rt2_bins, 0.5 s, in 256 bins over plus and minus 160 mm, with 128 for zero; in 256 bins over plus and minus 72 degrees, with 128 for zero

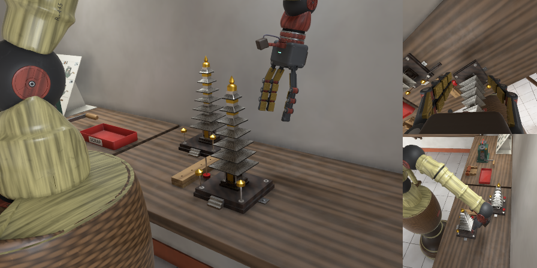R 607 -165 213, -19 12 -98, -55 -83 0, 92. Base. Camera -257 -604 514, 73 59 -35, 61 -79 -5

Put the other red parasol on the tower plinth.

0 106 182 140 137 144 192 208 128 128 128
